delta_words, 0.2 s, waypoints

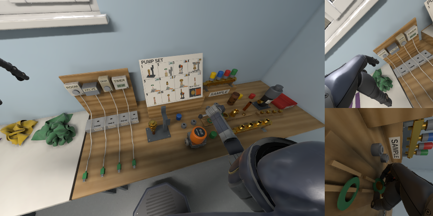R 451 673 506, 66 74 -10, 15 0 99, 24, tips 16 20 107, 16 73 108, 6 44 69, -10 40 62, -21 39 56. L -449 201 255, 0 100 0, 25 0 -97, 96, tips 15 12 123, 23 -106 124, 6 -106 125, -10 -40 66, -22 -39 59. Base. Head -14 49. Camera 693, 0 75 66, 100 0 0

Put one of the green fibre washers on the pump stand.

R right 0 close 15t500502499i501497499m500500498r500501498l500501498 L right 0t500500500i500500500m500500500r500500500l501500500 B500500500
